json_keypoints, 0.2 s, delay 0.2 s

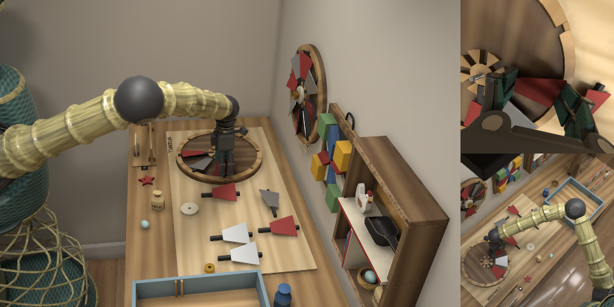R 782 -169 49, 0 0 -100, -19 -98 0, 80. Camera 303 -1478 1065, 29 77 -57, 94 -33 4
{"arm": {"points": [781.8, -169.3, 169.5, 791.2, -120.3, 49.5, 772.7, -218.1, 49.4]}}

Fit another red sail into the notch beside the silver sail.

{"arm": {"points": [782.0, -169.7, 168.2, 792.5, -114.3, 48.3, 771.7, -224.7, 48.1]}}
